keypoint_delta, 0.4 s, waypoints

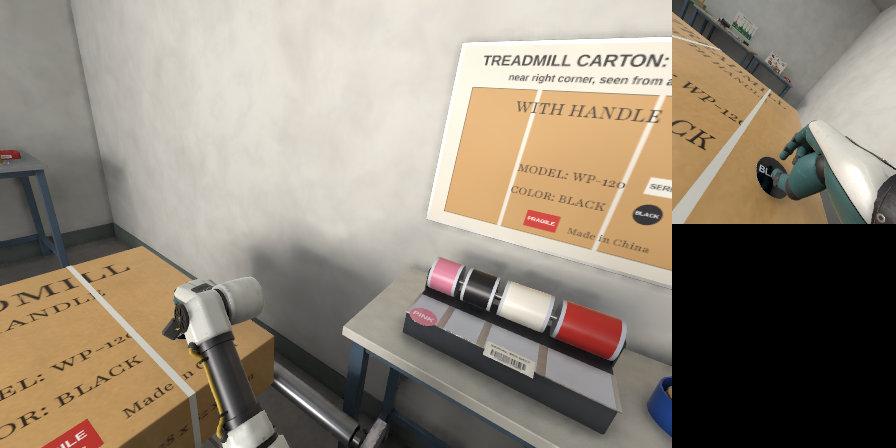R -287 466 538, -32 91 25, -72 -41 57, 6, tips 16 33 123, 15 65 125, 7 43 74, -10 40 66, -22 39 59. Base. Head -42 16. Camera 526, 3 37 93, 100 -9 0

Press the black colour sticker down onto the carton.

R506495488510506491492496505t500488502i500501500m500500500r500500500l500500500 B500500500 E500500
